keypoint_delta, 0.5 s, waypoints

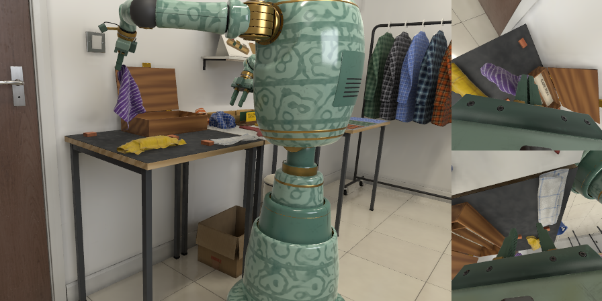R 55 143 1632, -35 86 -36, 75 3 -66, 40. L -416 -2 1402, -34 87 34, -9 -39 92, 2. Base. Camera 1094, 1 22 98, 100 -4 0

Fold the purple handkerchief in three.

R500500500 L568435507517507502527510496 B500500500
